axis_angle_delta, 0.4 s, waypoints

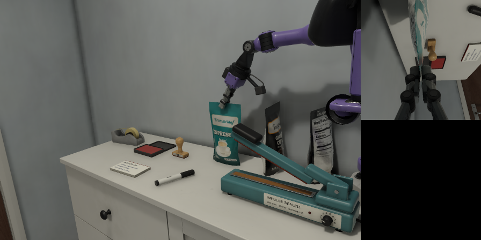R 452 11 210, 50 0 -87, 0 100 0, 2. Camera -56 785 401, 65 -71 -25, -75 -66 -7

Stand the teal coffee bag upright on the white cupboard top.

position: 0.0 0.0 -0.1; rotation: -0.79 0.61 -0.09 0.1; gripper: 2.7
